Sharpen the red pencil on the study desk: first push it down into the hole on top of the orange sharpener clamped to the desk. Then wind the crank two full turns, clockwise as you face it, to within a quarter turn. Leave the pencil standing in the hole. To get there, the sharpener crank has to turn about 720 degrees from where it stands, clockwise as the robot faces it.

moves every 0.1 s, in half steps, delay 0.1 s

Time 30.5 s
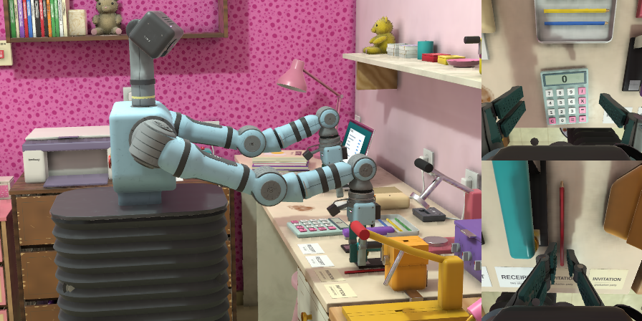C512 R570659705499600500513500401018e512609696 L568641805510599501510500401120e505599798

R498524500
R500520500
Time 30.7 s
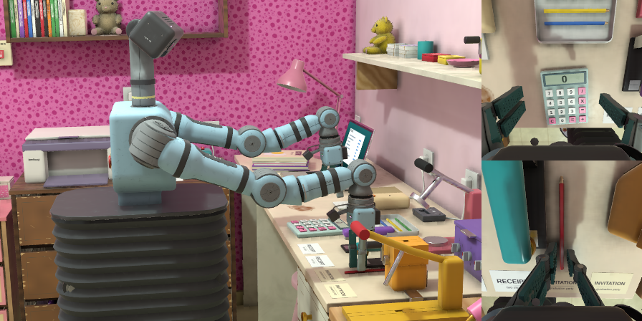C512 R570662704499600500513500401017e511610696 L568641805510599501510500401120e505599798

R500514500
hold
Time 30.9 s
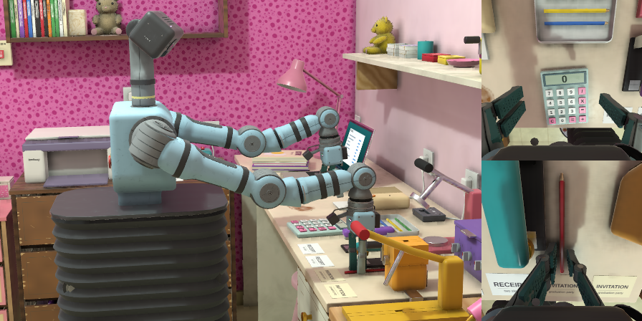C512 R570664704499600500513500401017e511610696 L568641805510599501510500401120e505599798

hold
R500500500500498500483
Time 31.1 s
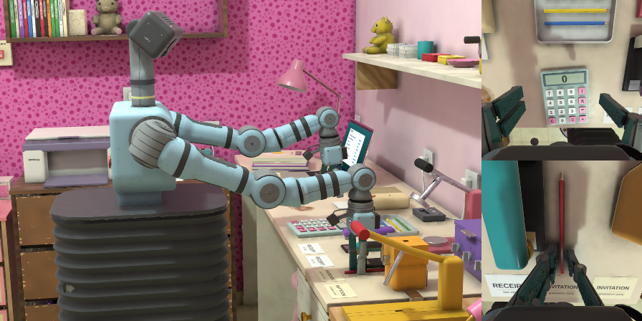C512 R570665704500600500513500401017e511611696 L568641805510599501510500401120e505599798

hold
hold
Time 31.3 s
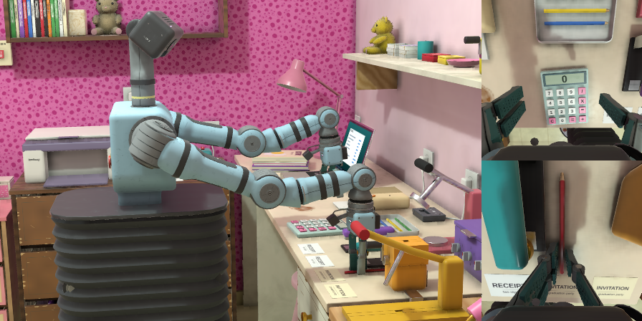C512 R570665704499600500514500401007e511611696 L568641805510599501510500401120e505599798

hold
hold
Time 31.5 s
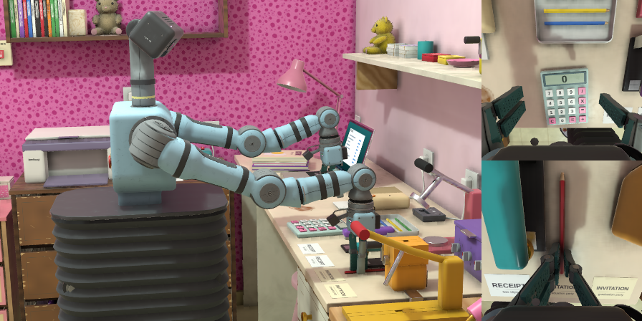C512 R570665704500600500514500401006e511611696 L568641805510599501510500401120e505599798

hold
R500476500501500494500
R502450500500496488500
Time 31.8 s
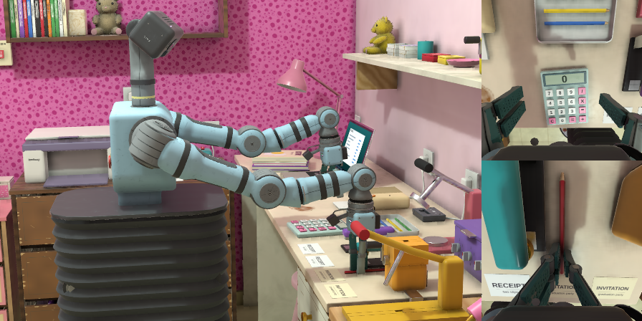C512 R570664704500600500514500401006e511611696 L568641805510599501510500401120e505599798

R503438495494480477500 L498500498
R505432493490466465500
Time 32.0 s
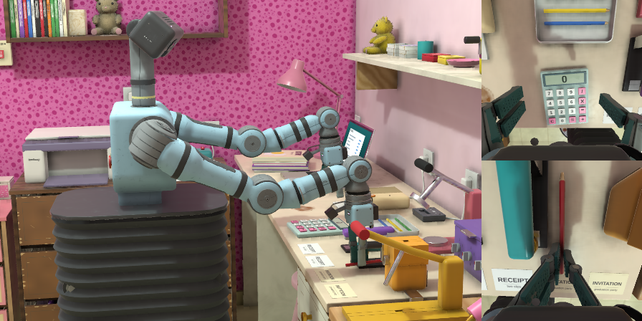C512 R571657704507600500517499401006e509614696 L568641804510599501510500401120e505599798

R507430491487458458500
R512432488485456458500
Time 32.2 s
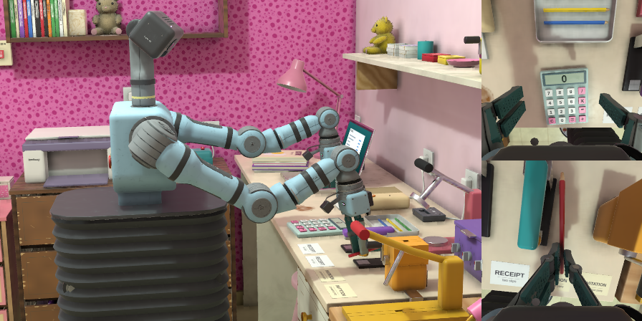C512 R571650703523597498530491405006e506620697 L568641804510600501510500401120e504599798

R515434483477450459500
R519442479470446465500
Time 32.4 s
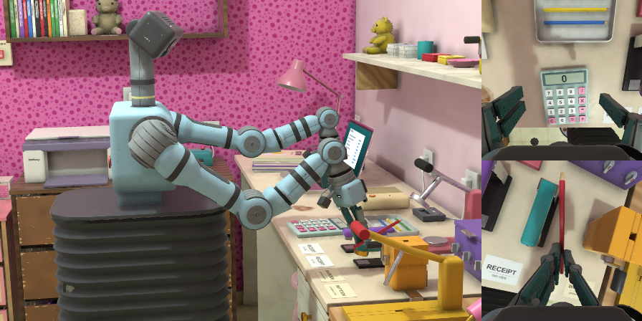C512 R573642702539592498544480412006e503624697 L568641804510600501510500401120e504599798

R518450477459442470500
R518456477449442474500
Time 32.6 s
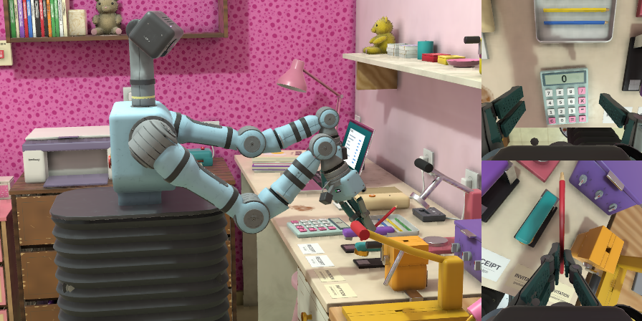C512 R574636700550586496557464426006e501626697 L568641804510600501510500401120e504599798

R518458477445440477500
R518456477443440477500
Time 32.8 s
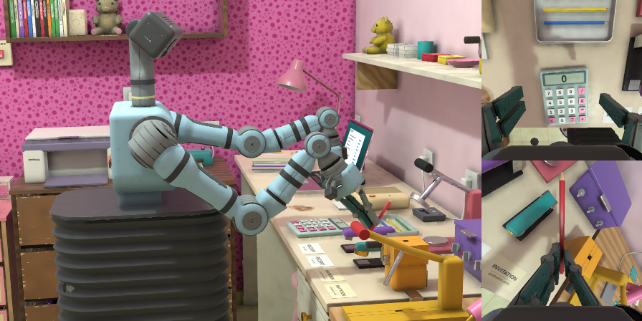C512 R576632697559580492567446449006e500627697 L568641804510599501510500401120e504599798

R520454472443438475500
R522456472443438475500
